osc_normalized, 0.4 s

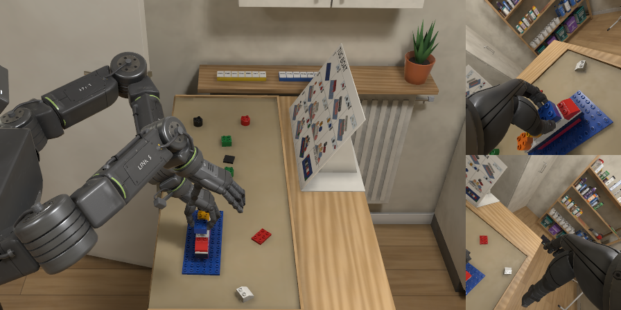R 537 -10 331, 0 0 -100, 100 0 0, 81, tips 13 -10 103, 18 89 104, 3 90 105, -11 90 102, -24 88 86. L 497 136 112, 0 -1 -100, -100 2 0, 27, tips 12 -17 105, 20 -56 105, 5 -57 105, -9 -36 47, -18 -35 43. Base. Camera 563 -879 1172, 1 77 -64, 100 0 1

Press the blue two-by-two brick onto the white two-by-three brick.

[0.000, 0.000, 0.000, 0.000, 0.000, 0.000, -1.00, 0.000, 0.000, 0.000, 0.000, 0.000, 0.000, 0.000, 0.000, 0.000, 0.000, 0.000, 0.000, 0.000, 0.000, 0.000, 0.014, 0.009, -0.004, 0.011, -0.005, 0.028, 0.71, 0.000, 0.000, 0.000, 0.000, 0.000, 0.000, 0.000, 0.000, 0.000, 0.000, 0.000, 0.000, 0.000, 0.000, 0.000, 0.000, 0.000, 0.000]
